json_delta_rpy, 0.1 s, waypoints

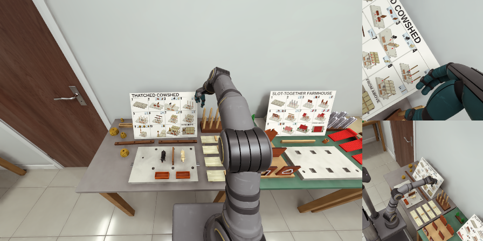R 583 43 272, 2 -3 -100, 95 32 1, 35, tips 13 15 104, 20 63 105, 5 63 105. Base. Camera 23 157 661, 74 -2 -68, -2 -100 0

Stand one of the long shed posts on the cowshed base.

{"arm": {"position": {"x": 9.5, "y": -8.2, "z": -14.4}, "rotation": {"roll": 1.7, "pitch": 1.1, "yaw": -1.9}, "thumb": {"thumb_x": -0.8, "thumb_y": 0.1, "thumb_z": 0.0}, "index": {"index_x": 0.0, "index_y": 0.1, "index_z": 0.0}, "middle": {"middle_x": 0.0, "middle_y": 0.4, "middle_z": 0.9}}, "base": {"forward": 0.1, "left": 0.4, "turn_left": 0.0}}
